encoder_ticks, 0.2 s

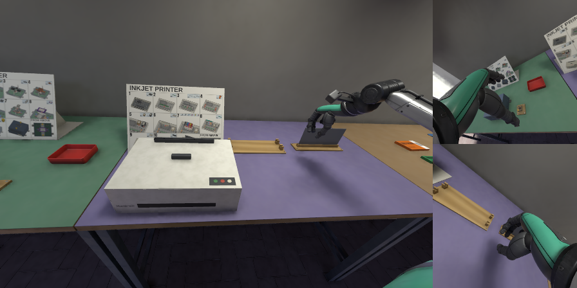R joints -14 87 39 91 77 -63 16, 524 -563 176, 9 -1 -100, 96 -27 9, 25, tips 15 27 124, 24 67 125, 6 66 125, -10 40 66, -21 39 59. L joints 77 69 -18 104 68 -89 20, 532 396 374, 34 1 -94, -94 -1 -34, 96, tips 15 12 123, 21 -106 124, 4 -106 125, -13 -107 122, -28 -104 102. Torso joints 196. Base. Camera 170 -29 439, 77 -30 -56, -32 -94 6
1886,3038,2492,3082,2928,1327,2229,25,15,27,124,24,67,125,6,66,125,-10,40,66,-21,39,59,2927,2837,1844,3236,2819,1040,2275,96,15,12,123,21,-106,124,4,-106,125,-13,-107,122,-28,-104,102,196,0,0,2048

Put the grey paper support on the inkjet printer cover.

1886,3039,2492,3081,2929,1327,2228,25,15,27,124,24,67,125,6,66,125,-10,40,66,-21,39,59,2928,2837,1843,3236,2818,1039,2275,96,15,12,123,21,-106,124,4,-106,125,-13,-107,122,-28,-104,102,196,24,-55,2048
